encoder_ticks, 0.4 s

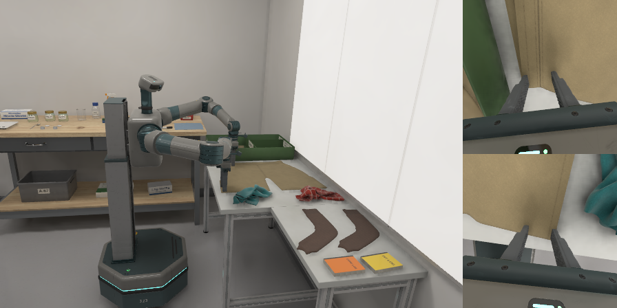R joints 98 55 -103 130 89 -82 75, 468 -259 800, 1 0 -100, 0 -100 0, 50. L joints 104 30 -113 102 98 -72 68, 601 140 798, 0 0 -100, 0 -100 0, 51. Torso joints 563. Base. Camera 146 -1868 1536, 21 93 -31, 98 -20 4
3160,2668,875,3524,3056,1114,2901,50,3226,2391,767,3209,3169,1225,2824,51,563,0,0,2048

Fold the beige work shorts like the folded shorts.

3154,2668,873,3523,3049,1118,2901,50,3221,2391,766,3208,3165,1228,2825,51,563,0,0,2048
